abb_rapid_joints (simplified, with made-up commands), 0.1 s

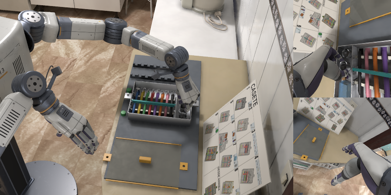R joints 95 48 -68 131 -108 101 -103, 450 -150 268, 0 0 -100, 100 0 0, 96, tips 15 -12 123, 21 106 124, 4 106 125, -13 107 122, -28 104 102. L joints 68 42 -63 70 72 -68 -23, 676 296 54, -4 24 -97, -72 66 19, 16, tips 15 -25 124, 15 -66 125, 7 -45 63, -10 -42 56, -22 -42 51. Torso joints 686. Base. Camera 840 -688 1078, -22 67 -71, 94 33 2
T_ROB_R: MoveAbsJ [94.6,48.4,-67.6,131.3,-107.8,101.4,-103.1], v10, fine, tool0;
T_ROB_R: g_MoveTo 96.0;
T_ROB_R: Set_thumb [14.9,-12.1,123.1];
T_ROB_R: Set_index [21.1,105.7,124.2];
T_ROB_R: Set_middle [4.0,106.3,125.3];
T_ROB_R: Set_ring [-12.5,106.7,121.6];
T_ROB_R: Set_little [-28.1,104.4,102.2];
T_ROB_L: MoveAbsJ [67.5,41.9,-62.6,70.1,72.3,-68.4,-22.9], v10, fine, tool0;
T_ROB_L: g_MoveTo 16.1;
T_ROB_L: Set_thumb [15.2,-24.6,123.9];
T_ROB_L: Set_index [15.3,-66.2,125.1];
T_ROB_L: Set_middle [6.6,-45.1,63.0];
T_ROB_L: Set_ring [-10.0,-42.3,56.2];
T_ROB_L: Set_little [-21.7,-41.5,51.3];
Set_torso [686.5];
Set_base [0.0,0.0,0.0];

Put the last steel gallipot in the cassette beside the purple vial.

T_ROB_L: MoveAbsJ [67.1,41.7,-62.5,70.3,72.2,-67.7,-22.7], v30, fine, tool0;
T_ROB_L: g_MoveTo 0.6;
T_ROB_L: Set_thumb [16.0,-32.9,122.1];
T_ROB_L: Set_index [16.0,-58.6,123.6];
T_ROB_L: Set_middle [6.6,-44.4,62.7];
T_ROB_L: Set_ring [-10.5,-41.9,56.7];
T_ROB_L: Set_little [-21.0,-40.6,52.0];
